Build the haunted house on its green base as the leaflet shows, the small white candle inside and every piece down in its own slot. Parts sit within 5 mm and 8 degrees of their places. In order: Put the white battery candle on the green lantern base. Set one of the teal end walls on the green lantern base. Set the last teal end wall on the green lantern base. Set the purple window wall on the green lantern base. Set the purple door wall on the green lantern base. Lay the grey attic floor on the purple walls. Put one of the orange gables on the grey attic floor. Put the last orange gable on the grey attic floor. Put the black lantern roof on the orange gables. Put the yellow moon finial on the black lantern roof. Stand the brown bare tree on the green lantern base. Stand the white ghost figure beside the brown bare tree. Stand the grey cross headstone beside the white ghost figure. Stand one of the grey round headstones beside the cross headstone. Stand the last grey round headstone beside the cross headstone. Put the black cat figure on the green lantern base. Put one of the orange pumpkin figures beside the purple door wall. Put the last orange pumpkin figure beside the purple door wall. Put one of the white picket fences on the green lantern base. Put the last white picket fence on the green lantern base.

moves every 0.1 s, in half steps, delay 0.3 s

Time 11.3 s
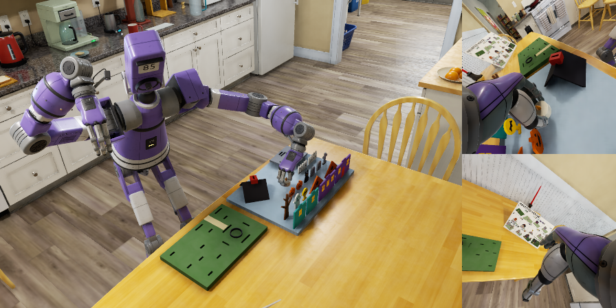C533 R397654508500600500543500410096t515488623i521606624m504606625r487607622e333658525 L544761587499600499563502578031t515479625i524433626m506433625r490459557e519708662

L427500414i499509498
L427500414t502484497
L428498415
L427496414
L427492414
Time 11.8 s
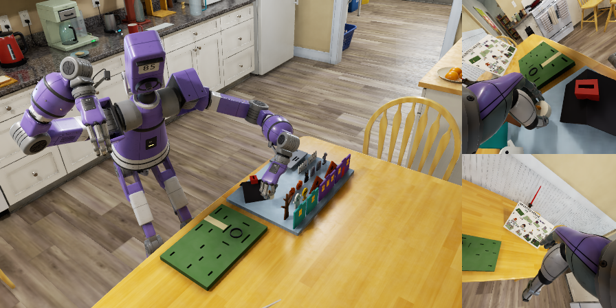C533 R397654507500600500543500410096t515488623i521606624m504606625r487607622e333658525 L527760566499600499563501578030t515478624i524433626m506433625r490457555e519713651

L427488414
L428490415
L433496419e480504427
L437502426
L451512441
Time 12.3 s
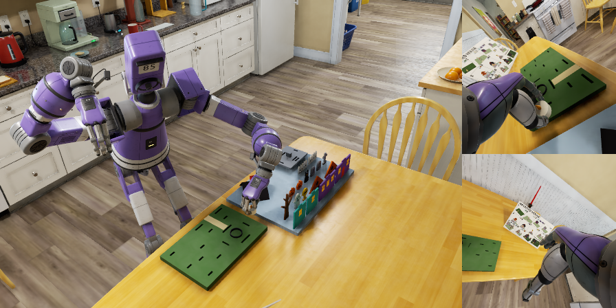C533 R397654508500600500543500410096t515488623i521606624m504606625r487607622e333658525 L506758541499600499563501577030t515478625i524433626m506433625r490456555e516718632

L464526459
L481534477
L493530490
L499518499
hold
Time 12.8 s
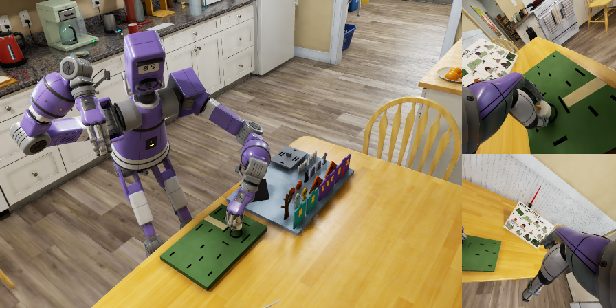C533 R397654507500600500543500410096t515488623i521606624m504606625r487607622e333658525 L492762525499600499563501577030t515478625i524433626m506433625r490456555e510720616

hold
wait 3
L501502499500502500500
L501504499500504503500
L501506499500504503500
L500510500
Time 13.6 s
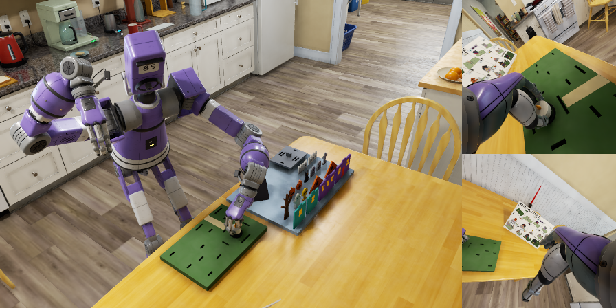C533 R397654507500600500543500410096t515488623i521606624m504606625r487607622e333658525 L492765525499600499563502578030t515478625i524433626m506433625r490456555e508722615

L500512500
L500512500
L500510500
L500506500
hold
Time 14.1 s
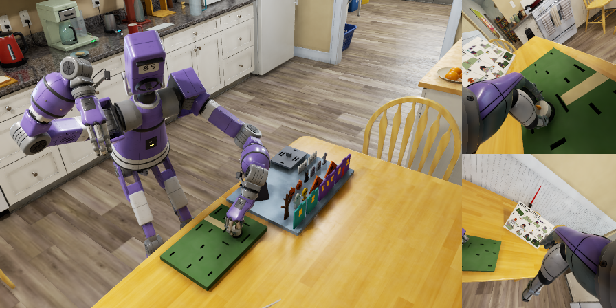C533 R397654508500600500543500410096t515488623i521606624m504606625r487607622e333658525 L492767524498600499565502576030t515478625i524433626m506433625r490456555e508722615

hold
L500502500t502489498i499507498m500504499
L500500500t500497500i500502500m500501500
Lt500501500i500499500m500499500
L500498500t500501500i500498500m500499500
L500488500t500502500i500498500m500498500
L500474500500498500500t500502500i500498500m500497500
L503454500500492500500t500505500i500492500m500494500r500501502
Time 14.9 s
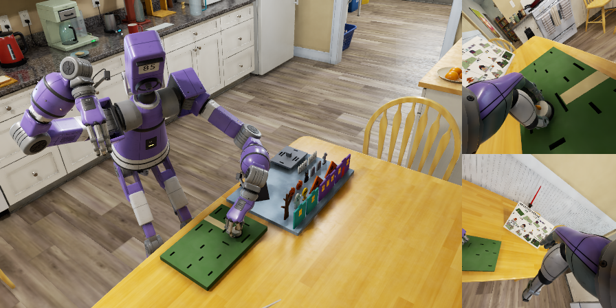C533 R397654507500600500543500410096t515488623i521606624m504606625r487607622e333658525 L492768524498600499565502576033t515480625i525431626m506431625r490456555e507723614

L510440501500484500500t500505500i499491500m500492500r500502506
L528438504500474500500t500503500r500503506
L546448507500466500500r500502506
L555466505500464500500r500501505
L561476504500464500500e518478522
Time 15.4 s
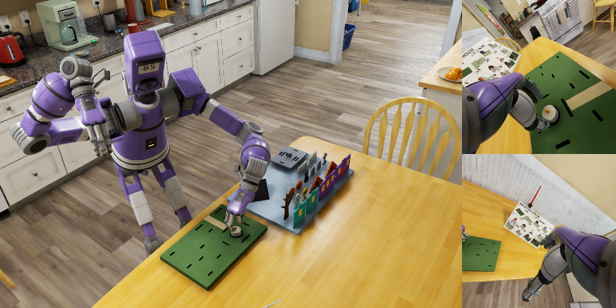C533 R397654507500600500543500410096t515488623i521606624m504606625r487607622e333658525 L494757524498600499558502581047t515485625i524422626m506423625r490458559e510720615

L561484504501464499500i500501500
L560486506501462499500r500500501
L558488505500462500500
L558486502500462500500
L555486502500462500500
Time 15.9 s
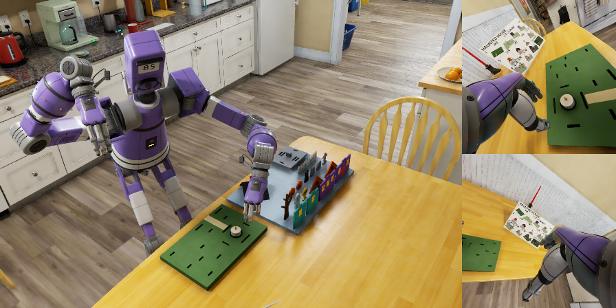C533 R397654508500600500543500410096t515488623i521606624m504606625r487607622e333658525 L508750526499600499531502595049t515485625i524421626m506422625r490460565e514714621

L554484501499462499500
L554482501500462497500
L552482502501462499500
L554482503500462500500
L554480503500464500500
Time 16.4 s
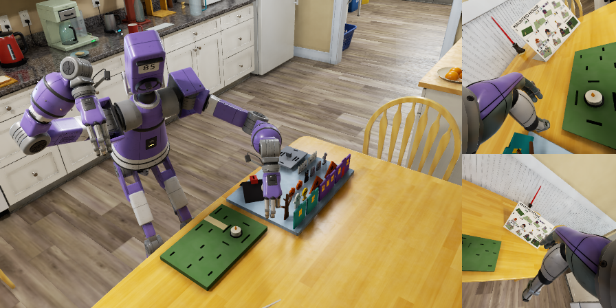C533 R397654507500600500543500410096t515488623i521606624m504606625r487607622e333658525 L524746527499600498492502600048t515485625i524422626m506422625r490460566e516712624

L555480505501462499500
L556482508501462499500
L556484513499462499500
L556490522499462499500
L557498533501462499500
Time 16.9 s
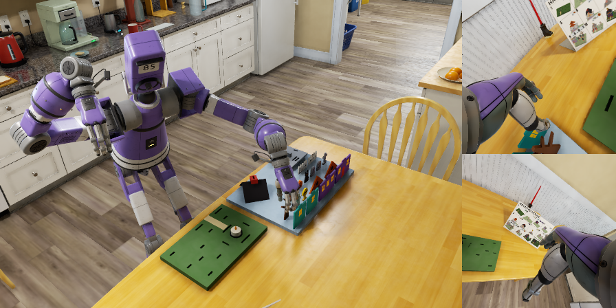C533 R397654508500600500543500410096t515488623i521606624m504606625r487607622e333658525 L539740528500600499458501591048t515485625i524422626m506422625r490460566e517709623

L550508540501464499500
L537520539501470499500e507502525
L526530534500474500500
L512530519500484500500
L503524508500492500500
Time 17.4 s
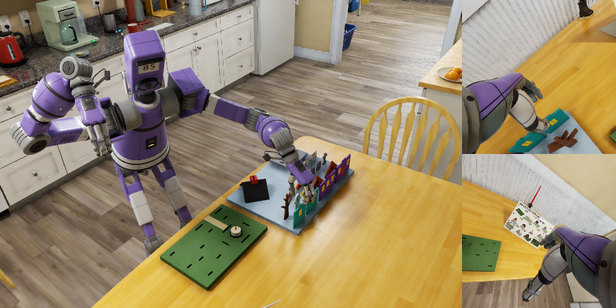C533 R397654507500600500543500410096t515488623i521606624m504606625r487607622e333658525 L553740536501600499430502571048t515485625i524422626m506422625r490460566e518708625

hold
L500504500
hold
hold
L500510500t500496500i500504500m500503500
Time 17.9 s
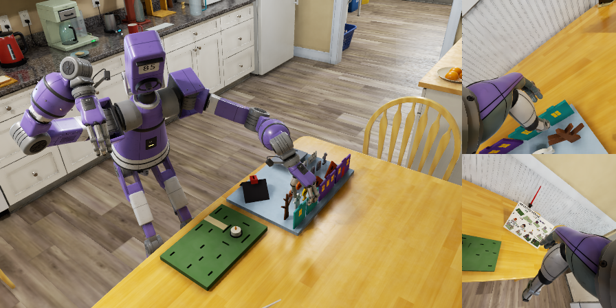C533 R397654508500600500543500410096t515488623i521606624m504606625r487607622e333658525 L556746540501600499423502563048t515485625i524422626m506422625r490460566e518710628

L500518500t500491500i500510500m500509500
L500524500t500487500i500512500m500512500
L500524500t500495499i500503499m500502499
L501526501i500504500m500501500
L501522501t500500499i500502500m500501500
L501520501t500494499i500505499m500504499r500500499
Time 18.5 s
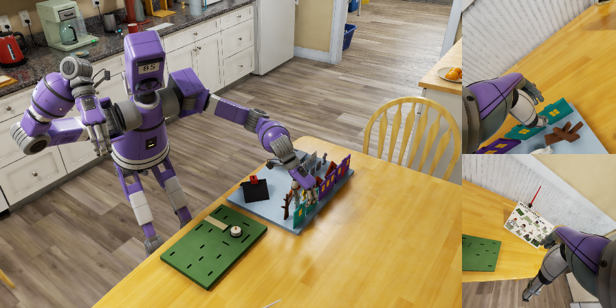C533 R397654508500600500543500410096t515488623i521606624m504606625r487607622e333658525 L556749539501600499423501564028t515475625i524432626m506431625r490460566e518711628

L500516500t500500501i500501499m500502500r501500500
Lt500502501r500500501
L500502500t500497500i500502500m500502500r500500499
Lt500498500i500500501m500502500r499500500
Lt500495499i500501500
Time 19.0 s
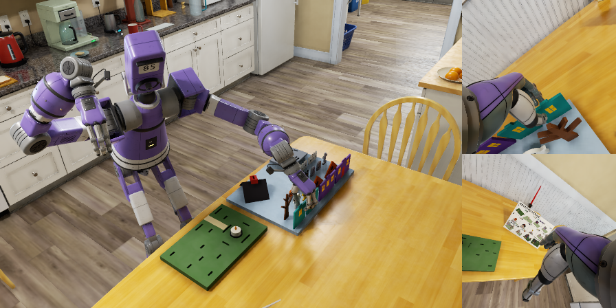C533 R397654508500600500543500410096t515488623i521606624m504606625r487607622e333658525 L556754540501600499423501564023t515473624i524436625m506433625r490460566e517713629

Lt500499500i500498500r500500501
Li500499500
Lt500499500i500502500m500502500
Lt500496500i500504500m500505500
Li500505500
Lt500496500i500505500m500505500
Lt500497500i500505500m500505500
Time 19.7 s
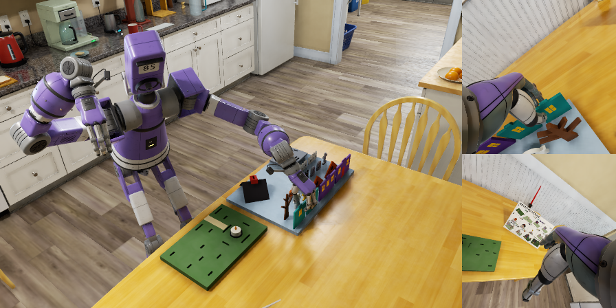C533 R397654507500600500543500410096t515488623i521606624m504606625r487607622e333658525 L556755540501600499423501564020t515471624i524435625m506435625r490460566e517713629

Lt500497500i500505500m500505500
Lt500497500i500505500m500505500
Lt500496500i500505500m500505500
Lt499500500i500505500m500505500
Lt500496499i499502499m500501499r500500499
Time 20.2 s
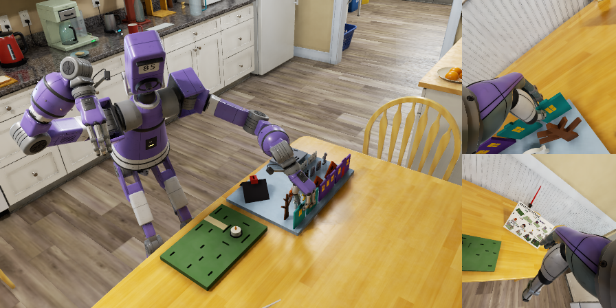C533 R397654508500600500543500410096t515488623i521606624m504606625r487607622e333658525 L556755540501600499423501564007t515465624i524443625m506443625r490460566e517713629

Lt501489496i498504497m499503497r500500497
Lt502484494i498505497m499504497
Lt502486495r500500497
Li499507498m500506498r500500497
Lt501488496m500506497
